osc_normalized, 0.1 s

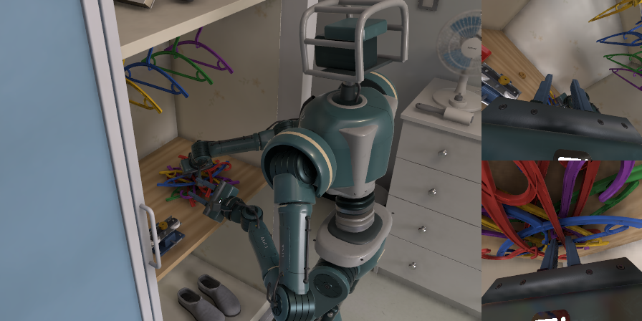R 623 -41 38, 50 -30 -81, 51 86 -1, 15. L 383 209 227, 100 -5 6, -8 -75 66, 36. Base. Camera -388 1065 1084, 48 -68 -55, -82 -57 -1

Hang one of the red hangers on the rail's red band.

[0.000, 0.000, 0.000, 0.000, 0.000, 0.000, 1.00, 0.000, 0.000, 0.000, 0.000, 0.000, 0.000, 0.34, 0.000, 0.000, 0.000]
